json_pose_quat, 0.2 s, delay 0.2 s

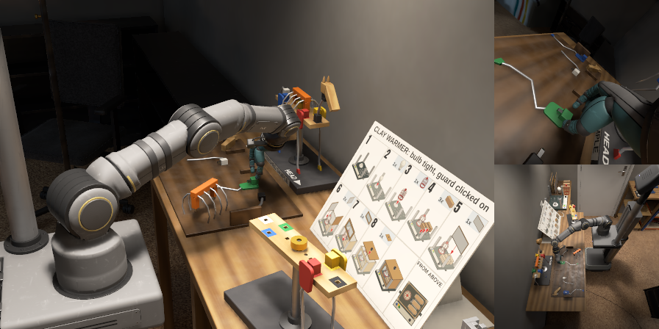R 520 358 51, -14 0 -99, 2 100 -1, 17, tips 13 19 104, 13 60 105, 5 36 62. Base. Camera 41 -961 761, 29 85 -44, 95 -33 0
{"arm": {"position": [0.520, 0.358, 0.051], "rotation": [0.068, -0.008, -0.998, 0.002], "gripper": 0.017, "thumb": [0.013, 0.019, 0.104], "index": [0.013, 0.060, 0.105], "middle": [0.005, 0.036, 0.062]}, "base": [0.000, 0.000, 0.000]}

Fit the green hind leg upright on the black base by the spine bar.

{"arm": {"position": [0.519, 0.358, 0.032], "rotation": [0.068, -0.013, -0.998, -0.002], "index": [0.013, 0.059, 0.105], "middle": [0.005, 0.037, 0.061]}}
